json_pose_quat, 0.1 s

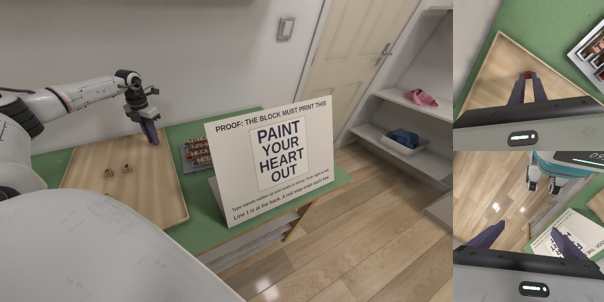R 343 -146 377, 0 0 -100, 0 100 0, 128. L 407 617 31, 1 0 -100, 19 -98 0, 19. Base. Head 34 43. Camera 139 46 464, 61 41 -68, 56 -83 0
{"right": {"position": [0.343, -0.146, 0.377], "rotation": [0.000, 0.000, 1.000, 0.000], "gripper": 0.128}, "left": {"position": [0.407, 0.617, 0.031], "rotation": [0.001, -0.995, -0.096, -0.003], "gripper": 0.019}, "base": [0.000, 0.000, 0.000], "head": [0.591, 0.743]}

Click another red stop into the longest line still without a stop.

{"left": {"position": [0.407, 0.617, 0.033], "rotation": [0.001, -0.995, -0.097, -0.004], "gripper": 0.000}, "head": [0.588, 0.742]}
